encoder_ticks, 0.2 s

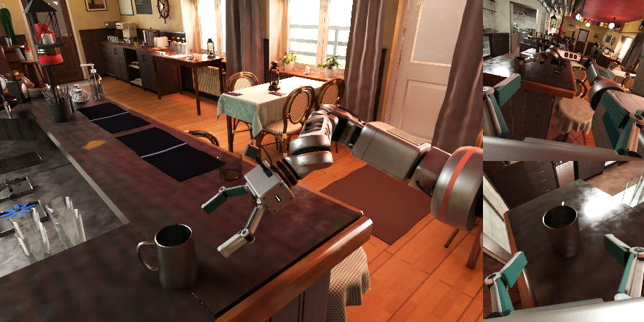R joints -25 106 39 115 -144 77 43, 622 -552 103, 79 -32 -53, -37 -93 1, 139. L joints 69 33 -11 130 -92 79 -11, 334 75 298, 3 -100 -7, -100 -3 1, 144. Torso joints 317. Camera 925 -64 539, -56 -70 -44, -77 64 -4
1769,3254,2497,3354,411,2928,2540,139,2833,2427,1928,3524,1001,2943,1919,144,317

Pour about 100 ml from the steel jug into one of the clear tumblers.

1707,3280,2497,3303,416,2856,2579,133,2833,2427,1928,3524,1001,2943,1918,144,317
